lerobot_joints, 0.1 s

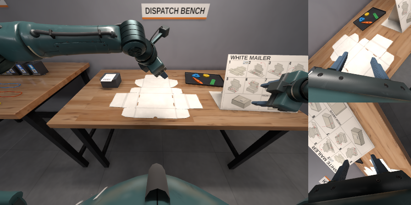R joints 31 103 -24 130 63 -55 -15, 451 -410 964, 75 -13 -64, -55 41 -73, 65. L joints 114 26 -97 103 70 -58 24, 549 -15 1022, 68 -36 -64, -71 -53 -46, 69. Torso joints 262. Base. Head 1 40. Camera 114 2 1199, 76 2 -64, 2 -100 0
{"right_j1.pos": 30.7, "right_j2.pos": 103.1, "right_j3.pos": -23.6, "right_j4.pos": 130.0, "right_j5.pos": 63.3, "right_j6.pos": -55.4, "right_j7.pos": -14.7, "right_grip.pos": 59, "left_j1.pos": 114.3, "left_j2.pos": 25.7, "left_j3.pos": -97.3, "left_j4.pos": 102.7, "left_j5.pos": 69.8, "left_j6.pos": -57.6, "left_j7.pos": 23.9, "left_grip.pos": 63, "t1.pos": 261.9, "forward.pos": 0.0, "left.pos": 0.0, "turn_left.pos": 0.0, "pan.pos": 1.2, "tilt.pos": 40.1}

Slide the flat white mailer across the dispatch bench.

{"right_j1.pos": 30.8, "right_j2.pos": 103.2, "right_j3.pos": -30.3, "right_j4.pos": 128.9, "right_j5.pos": 49.4, "right_j6.pos": -38.5, "right_j7.pos": -25.4, "right_grip.pos": 56, "left_j1.pos": 112.5, "left_j2.pos": 32.0, "left_j3.pos": -99.9, "left_j4.pos": 106.6, "left_j5.pos": 55.9, "left_j6.pos": -43.8, "left_j7.pos": 10.4, "left_grip.pos": 58, "t1.pos": 262.0, "forward.pos": 0.0, "left.pos": 0.0, "turn_left.pos": 0.0, "pan.pos": 1.2, "tilt.pos": 40.1}
